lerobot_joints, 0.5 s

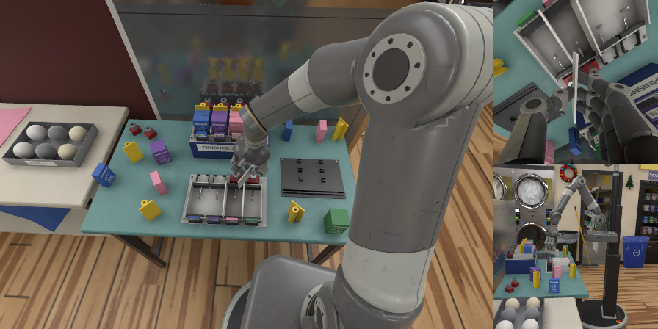R joints -13 26 26 120 -29 35 -24, 457 287 999, 9 9 -99, 37 92 11, 0, tips 0 -13 176, 30 8 178, 0 9 178, -30 10 178. Torso joints 847. Base. Head 15 56. Camera 9 176 1704, 54 15 -83, 27 -96 0
{"j1.pos": -12.7, "j2.pos": 26.4, "j3.pos": 25.9, "j4.pos": 120.1, "j5.pos": -29.3, "j6.pos": 35.1, "j7.pos": -24.5, "grip.pos": 0, "thumb_x.pos": 0.0, "thumb_y.pos": -12.8, "thumb_z.pos": 175.6, "index_x.pos": 30.3, "index_y.pos": 8.5, "index_z.pos": 178.2, "middle_x.pos": 0.0, "middle_y.pos": 9.4, "middle_z.pos": 178.0, "ring_x.pos": -30.3, "ring_y.pos": 10.0, "ring_z.pos": 177.7, "t1.pos": 847.1, "forward.pos": 0.0, "left.pos": 0.0, "turn_left.pos": 0.0, "pan.pos": 15.5, "tilt.pos": 56.0}

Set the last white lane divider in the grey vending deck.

{"j1.pos": -20.6, "j2.pos": 28.3, "j3.pos": 30.9, "j4.pos": 119.5, "j5.pos": -33.9, "j6.pos": 35.8, "j7.pos": -29.7, "grip.pos": 0, "thumb_x.pos": 0.0, "thumb_y.pos": 1.2, "thumb_z.pos": 169.4, "index_x.pos": 30.3, "index_y.pos": 0.2, "index_z.pos": 174.5, "middle_x.pos": 0.0, "middle_y.pos": 3.2, "middle_z.pos": 175.6, "ring_x.pos": -30.3, "ring_y.pos": 3.7, "ring_z.pos": 175.1, "t1.pos": 847.1, "forward.pos": 0.0, "left.pos": 0.0, "turn_left.pos": 0.0, "pan.pos": 15.4, "tilt.pos": 56.0}
